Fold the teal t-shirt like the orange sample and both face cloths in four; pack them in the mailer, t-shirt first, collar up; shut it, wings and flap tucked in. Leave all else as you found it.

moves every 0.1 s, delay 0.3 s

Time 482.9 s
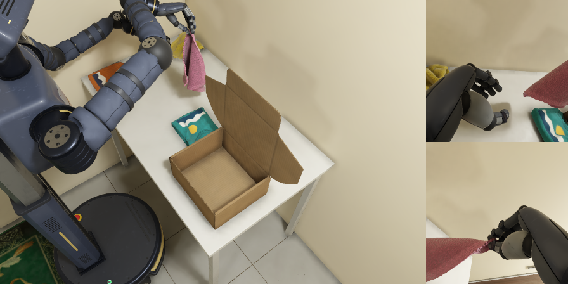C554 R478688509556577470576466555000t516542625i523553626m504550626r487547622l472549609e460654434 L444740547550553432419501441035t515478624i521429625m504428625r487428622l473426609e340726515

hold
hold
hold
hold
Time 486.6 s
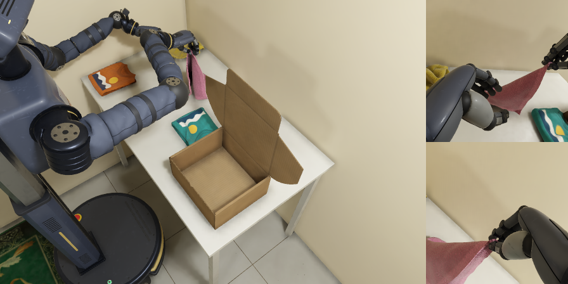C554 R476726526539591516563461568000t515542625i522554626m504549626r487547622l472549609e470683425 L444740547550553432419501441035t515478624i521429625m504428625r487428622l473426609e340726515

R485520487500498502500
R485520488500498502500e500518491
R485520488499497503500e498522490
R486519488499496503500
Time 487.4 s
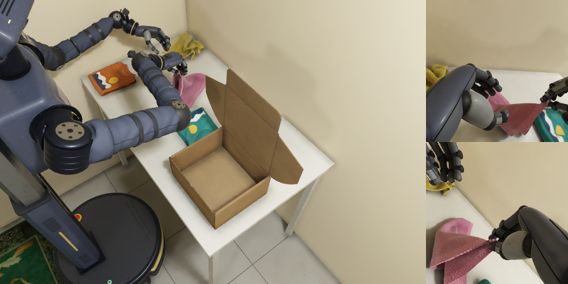C554 R462744515531593518559467574000t515542625i522554626m503549626r487547622l472549609e471699416 L444740547550553432419501441035t515478624i521429625m504428625r487428622l473426609e340726515

R486519488499495503500
R486517488499495503500
R486516488499496502500e501507493
R486515489499496502500e501506494
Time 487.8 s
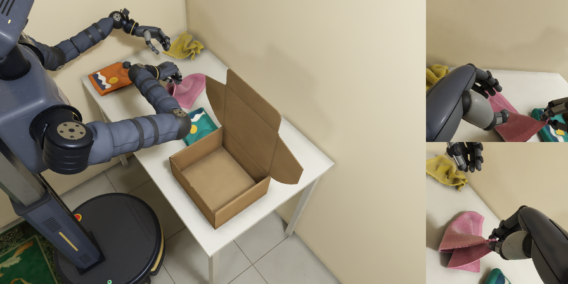C554 R456753510527594519555469577000t515542625i522554626m503549626r487547622l472549609e471704413 L443740547550553432419501441035t515478624i521429625m504428625r487428622l473426609e340726515

R487515488499496502500e501506493
R487514488499496502500
R487512488499496502500
R486511489500496503500
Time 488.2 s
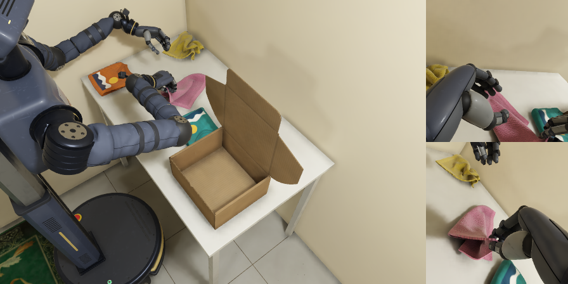C554 R450760505523596519551472581000t515542625i522554626m503549626r487547622l472549609e471708409 L444740547550553432419501441035t515478624i521429625m504428625r487428622l473426609e340726515

R487511488500495503500
R488510488499495502500
R488509489499495502500
R488508489499495502500e503502493
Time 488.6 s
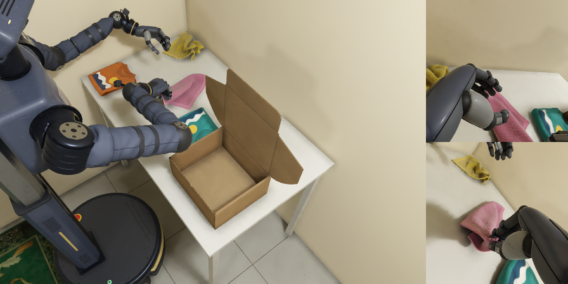C554 R444765500518596519547474584000t515542625i522554626m503550626r487547622l472549609e471711406 L444740547550553432419501441035t515478624i521429625m504428625r487428622l473426609e340726515

R489507488500495502500e503501493
R489507489500495502500e503502493
R490506489499496502500e502503493
R490506490499496502500e501502494
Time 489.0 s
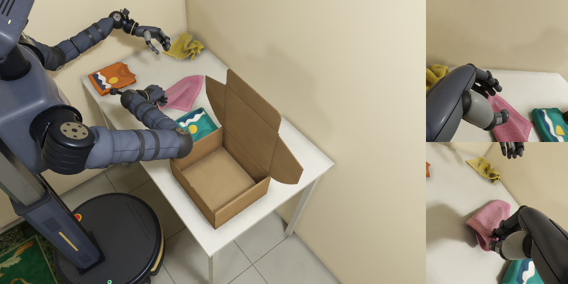C554 R438770495514597519541477588000t515542625i522554626m503550626r487547622l472549609e472713402 L444740547550553432419501441035t515478624i521429625m504428625r487428622l473426609e340726515

R490505491500496502500e501502494
R491505491500497502500e501502494
R492504492499497502500
R496502495
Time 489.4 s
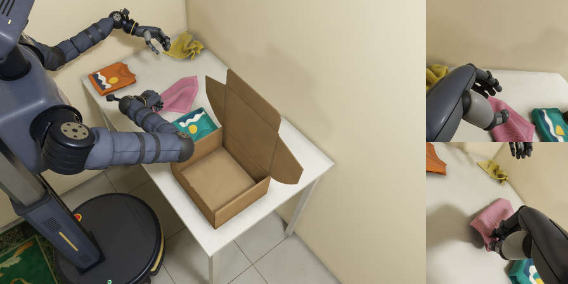C554 R433772491510598520536478591000t515542625i522554626m503550626r487547622l472549609e473714399 L444740547550553432419501441035t515478624i521429625m504428625r487428622l473426609e340726515

hold
hold
hold
R499500499t501512496i499492497m501496498r500502500l500502500 L502501501502500502500t500498500i500501500m500501500r500501500l500501500
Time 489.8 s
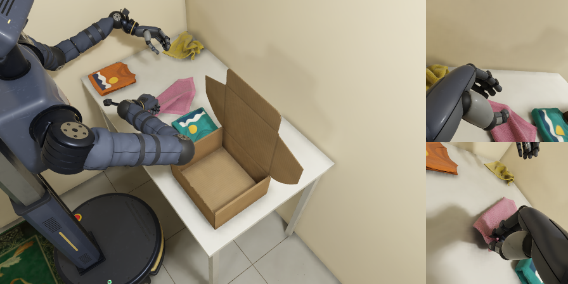C554 R430774488507598519533480592000t515542625i522554626m503550626r487547622l472549609e473714397 L444740547550553432419501441035t515478624i521429625m504428625r487428622l473426609e340726515

R499501498t500500499i499501499m500506499r499511501l499507501 L505503501504500503500t500493499i500504499m500502499
R500502498t500487500i499512499m500517499r498520500l499518501 L507504501505499504500t500498500i500502500m500501500r500501500
R500502498t500481500i499516500m500519499r499521500l500519500 L507504501506499505500t500493499i500504499m500502499
Rt500482500i500514499m501515499r501514499 L508504502507499505500t500503501i500498501m500500501
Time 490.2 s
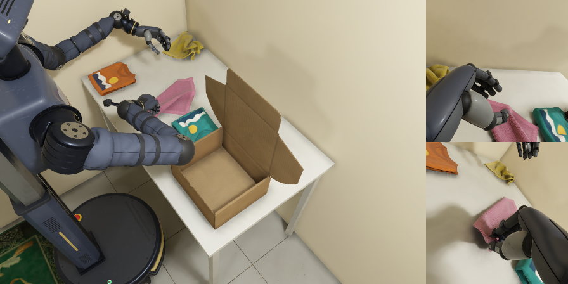C554 R430774487507598519533480592000t515542625i522555627m504550627r487548622l472550609e473715397 L444741548549555433419501441034t515477624i521429625m504428625r487428622l473426609e340726515

R500502498t500491500i500507500r502507500l501507499 L508505502507499505500
R500502498i500501499m500502500l501504499 L509506501507499506500
R500501498 L510507501508498507500
R500497497500501500500l500502500 L510508501509498507500
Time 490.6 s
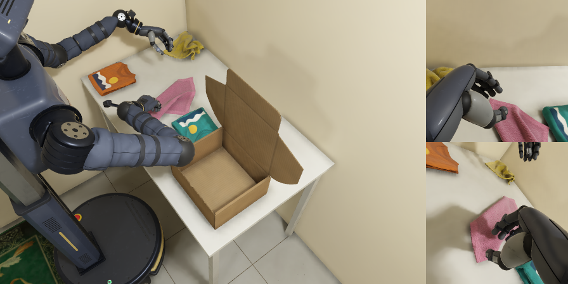C554 R430775487507598519533480592027t515526625i521569626m504568625r486569622l472569610e473715396 L447743549547563438420500440027t515473624i521432625m504430625r487429621l473427609e342725517

R502493495499502500500 L511508501509499506500
R503489493498502501500 L511509500509499507500
R504488492498502501500 L511510500509498507500
R504487492498503501500 L512510499510498507500
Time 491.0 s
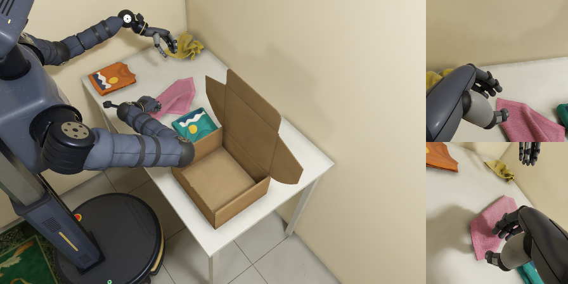C554 R430775485507598519533480592032t515523625i521570625m504570625r488571622l473573609e473715396 L451747550540576448421500438033t515477624i521429626m504429626r487429621l473427609e344723519

R504486491498504501500 L512510499510498507500
R505486490497504501500e507491499 L512511499510498508500
R506487490497503501500 L512512499509498508500
R507487491497503501500 L512512499509498507500
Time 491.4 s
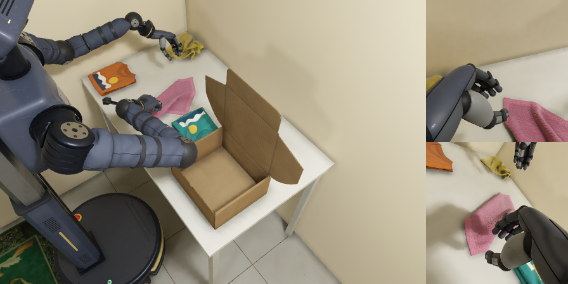C554 R432769482506599516537483591032t515523625i521570625m504570625r488571622l472573609e476713394 L456752550533586461423500437033t515477624i521429626m504429626r487429621l473427609e349722519

R508487491497504502500 L511512499509498507500
R511487491497505502500 L511512498508497508500
R513487492497505502500 L511512498508497508500
R514488494496504501500 L511513497507497508500
